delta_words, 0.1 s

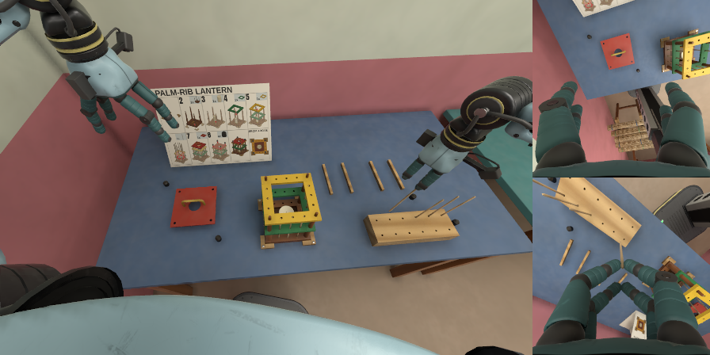R 366 438 284, 1 100 1, -76 1 -64, 2, tips 18 -7 131, 19 11 131, -19 7 131, -19 -7 131. L -249 285 307, 0 100 0, 98 0 -17, 112, tips 19 66 131, 19 -66 131, -19 -66 131, -19 66 131. Base. Camera 719, 0 84 55, 100 0 0

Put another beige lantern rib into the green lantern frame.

R left 65 up 27 near 6 tipaway 0 close 2t500502499i500497499m500500500r500500500 L tipaway 0 B500500500
